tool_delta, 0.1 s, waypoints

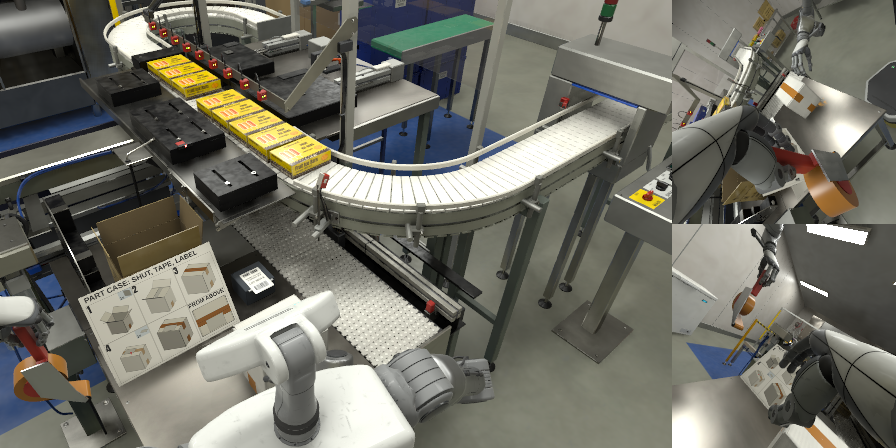R -189 1083 775, -57 79 23, -73 -62 29, 59, tips 13 14 134, 25 88 135, 7 89 135, -11 89 132. L -646 881 704, -16 97 18, -86 -4 -50, 16, tips 16 -33 133, 27 -65 136, 7 -67 135, -11 -56 129. Base. Camera 1362, 1 62 78, 100 -1 0

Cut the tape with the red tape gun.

R501500500500500501499t500500500i500499500m500500500 L501502499498500500485t494469487i495520492m499512495 B500501500
